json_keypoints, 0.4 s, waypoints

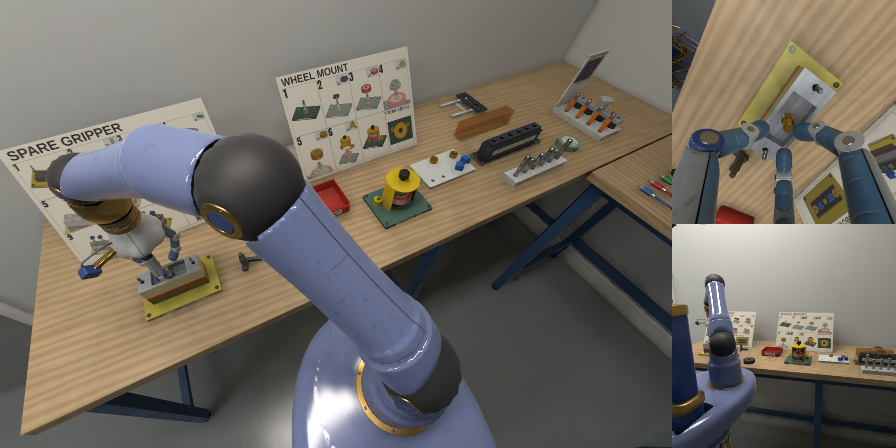R 388 415 114, 0 1 -100, 95 30 0, 28, tips 0 -26 146, 17 10 145, -17 10 146. Base. Head -14 54. Camera 11 134 666, 57 -14 -81, -24 -97 0
{"arm": {"points": [388.0, 414.1, 233.6, 364.8, 407.5, 113.7, 410.6, 422.1, 113.6], "thumb": [0.0, -26.2, 145.9], "index": [17.2, 10.0, 145.4], "middle": [-17.3, 10.0, 145.6]}, "base": [0.0, 0.0, 0.000], "head": [-0.246, 0.943]}

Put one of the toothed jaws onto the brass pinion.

{"arm": {"points": [396.2, 353.5, 246.4, 382.1, 332.6, 126.4, 409.2, 375.0, 126.4], "thumb": [0.0, -23.5, 147.0], "index": [20.1, 11.3, 147.0], "middle": [-19.8, 12.0, 147.3]}}
